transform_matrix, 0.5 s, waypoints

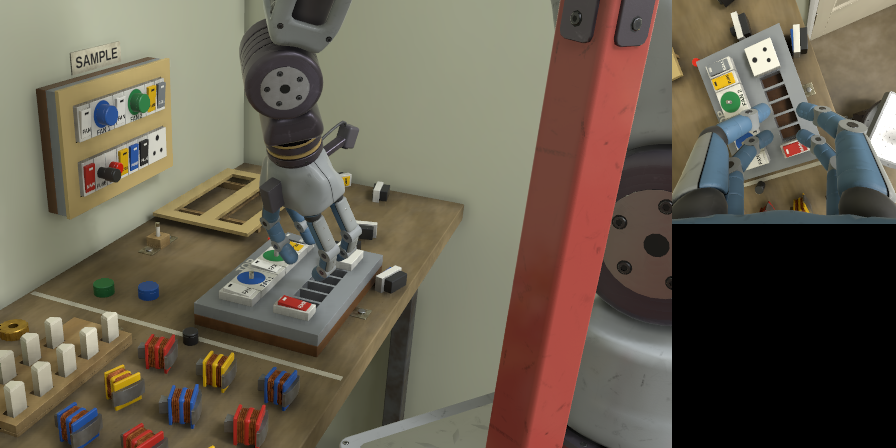R 688 92 871, 21 -30 -93, -93 -36 -10, 28, tips 18 -22 147, 18 22 146, -18 23 148, -18 -21 148. Base. Camera -35 469 1265, 80 -45 -40, -47 -88 5
matrix: 0.312 -0.926 0.212 0.688 -0.883 -0.365 -0.295 0.092 0.351 -0.095 -0.932 0.871; gripper: 0.028; thumb: 0.018 -0.022 0.147; index: 0.018 0.022 0.146; middle: -0.018 0.023 0.148; ring: -0.018 -0.021 0.148
base: 0.000 0.000 0.000

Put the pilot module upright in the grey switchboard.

matrix: -0.509 -0.855 -0.100 0.736 -0.762 0.501 -0.410 0.033 0.400 -0.132 -0.907 0.871; gripper: 0.052; thumb: 0.018 -0.034 0.147; index: 0.018 0.034 0.147; middle: -0.018 0.034 0.146; ring: -0.018 -0.034 0.147
